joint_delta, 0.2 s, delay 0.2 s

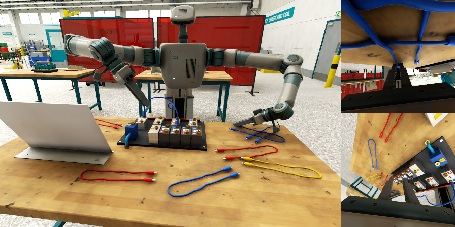R joints 110 57 -108 100 -52 65 99, 595 -240 1097, 0 57 -82, -91 -34 -24, 34. L joints 88 59 -124 99 -39 77 -124, 374 294 878, -65 -53 -54, 64 -77 0, 13. Torso joints 730. Base. Camera 1325 -202 1327, -93 9 -36, 9 100 0

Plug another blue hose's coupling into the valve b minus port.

R498500499500499498499500 L566524534553501511513487 T502
